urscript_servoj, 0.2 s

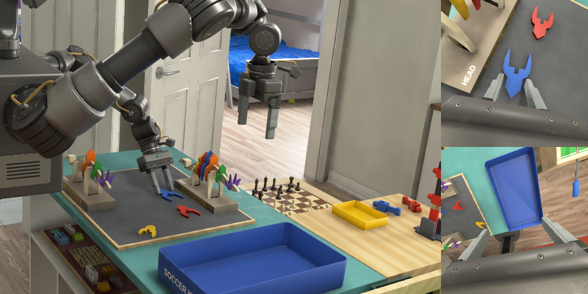R joints 136 20 -131 83 -75 45 143, 566 -264 1164, 0 0 -100, 0 -100 0, 110. L joints 86 41 -122 74 -27 26 -122, 613 286 788, 13 -53 -84, -97 -24 0, 45. Torso joints 715. Camera -279 -1478 1577, 50 81 -30, 86 -50 9
servoj([2.3778, 0.3554, -2.2900, 1.4486, -1.3115, 0.7821, 2.4883]) # right
rq_move(0) # right
servoj([1.4938, 0.7127, -2.1361, 1.2921, -0.4760, 0.4481, -2.1319]) # left
rq_move(151) # left
set_torso([0.715])

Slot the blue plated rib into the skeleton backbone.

servoj([1.4931, 0.7117, -2.1363, 1.2897, -0.4758, 0.4498, -2.1322]) # left
rq_move(209) # left
